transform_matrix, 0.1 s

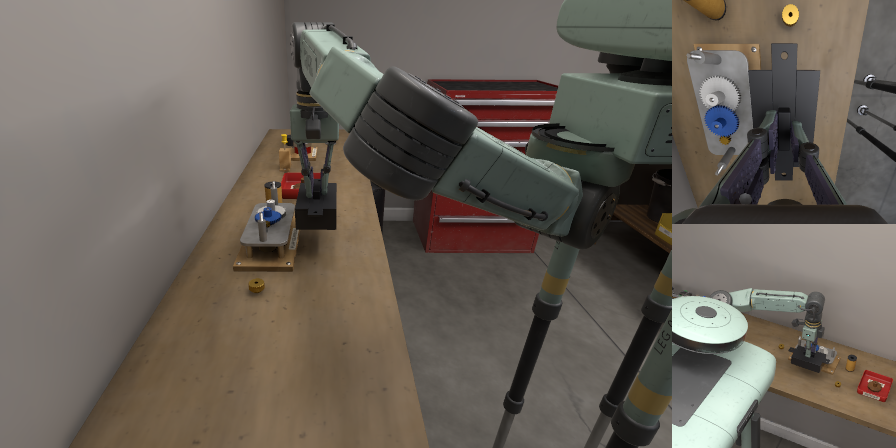R 607 -165 130, -1 -1 -100, -100 0 1, 13. Base. Camera 570 534 406, 0 -89 -46, -100 0 1
matrix: -0.001 -1.000 -0.006 0.607 -1.000 0.001 -0.006 -0.165 0.006 0.006 -1.000 0.130; gripper: 0.013
base: 0.000 0.000 0.000

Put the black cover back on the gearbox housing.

matrix: -0.002 -1.000 -0.003 0.639 -1.000 0.002 -0.005 -0.165 0.005 0.003 -1.000 0.169; gripper: 0.007
